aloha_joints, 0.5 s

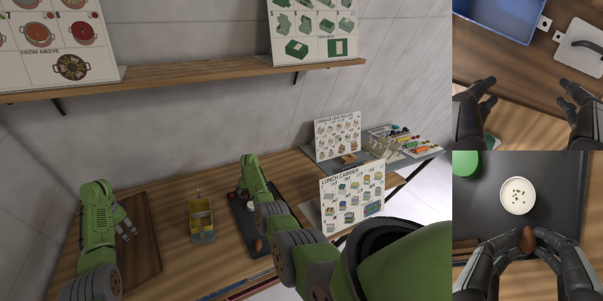R joints 13 39 4 44 147 105 50, 619 -316 883, 0 0 -100, 11 99 0, 16, tips 19 -15 148, 18 17 147, -18 18 147, -18 -18 147. L joints 10 18 37 44 138 123 -21, 593 283 951, 0 0 -100, 86 52 0, 105, tips 18 61 147, 18 -60 147, -18 -61 147, -18 61 147. Torso joints 833. Base. Camera 116 -28 1689, 72 -25 -65, -32 -95 0
[0.166, 0.311, 0.654, 0.763, 2.402, 2.139, -0.364, 0.83, 0.018, 0.061, 0.147, 0.018, -0.060, 0.147, -0.018, -0.061, 0.147, -0.018, 0.061, 0.147, 0.218, 0.674, 0.069, 0.777, 2.565, 1.832, 0.881, 0.13, 0.019, -0.015, 0.148, 0.018, 0.017, 0.147, -0.018, 0.018, 0.147, -0.018, -0.018, 0.147, 0.833, 0.000, 0.000, 0.000]

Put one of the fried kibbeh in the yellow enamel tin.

[0.167, 0.309, 0.656, 0.765, 2.402, 2.140, -0.365, 0.84, 0.018, 0.061, 0.147, 0.018, -0.060, 0.147, -0.018, -0.060, 0.146, -0.018, 0.061, 0.146, 0.216, 0.618, 0.154, 0.854, 2.490, 1.983, 0.808, 0.00, 0.019, -0.011, 0.145, 0.018, 0.011, 0.145, -0.018, 0.010, 0.145, -0.018, -0.010, 0.145, 0.833, 0.000, 0.000, 0.000]
